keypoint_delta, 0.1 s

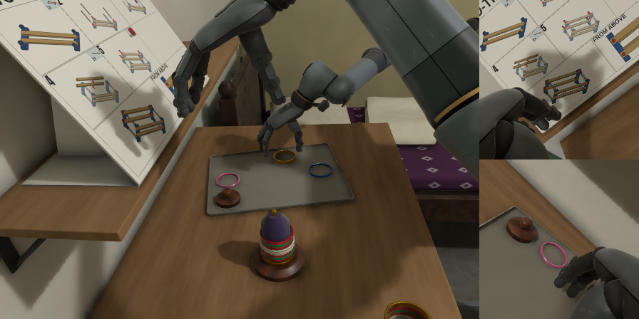R 63 536 902, -1 100 -1, -100 -1 -2, 76, tips 17 0 124, 28 93 125, 6 93 125, -17 93 121. L -29 186 460, 0 100 0, 99 0 -16, 96, tips 17 13 122, 29 -106 123, 6 -107 125, -18 -107 121. Camera 617, -6 53 85, 99 11 0

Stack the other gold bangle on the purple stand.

R506517544504500495495500506t500500500i500500500m500500500r500499500 L500500500500500500500500500
